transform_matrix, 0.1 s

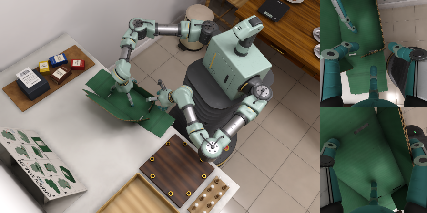R 507 -230 24, -19 -9 -98, -80 59 11, 142, tips 0 -82 147, 71 41 146, -70 42 147. L 415 -80 96, 22 -52 -82, -76 -62 19, 69, tips 0 43 147, 37 -21 146, -36 -21 146. Base. Camera 953 569 1489, -33 -38 -86, -86 50 11
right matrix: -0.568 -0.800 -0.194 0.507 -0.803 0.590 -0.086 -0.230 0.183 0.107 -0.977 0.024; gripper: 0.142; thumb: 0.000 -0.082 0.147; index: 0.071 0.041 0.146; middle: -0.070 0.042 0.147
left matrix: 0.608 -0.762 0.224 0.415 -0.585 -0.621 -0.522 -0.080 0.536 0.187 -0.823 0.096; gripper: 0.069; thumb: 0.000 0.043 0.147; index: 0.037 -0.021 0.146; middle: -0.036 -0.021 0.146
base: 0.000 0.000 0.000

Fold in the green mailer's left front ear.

right matrix: -0.555 -0.800 -0.227 0.502 -0.798 0.590 -0.125 -0.233 0.234 0.111 -0.966 0.011; gripper: 0.133; thumb: 0.000 -0.079 0.148; index: 0.071 0.040 0.146; middle: -0.060 0.036 0.151
left matrix: 0.696 -0.687 0.210 0.387 -0.528 -0.687 -0.499 -0.025 0.487 0.237 -0.841 0.083; gripper: 0.070; middle: -0.037 -0.022 0.146
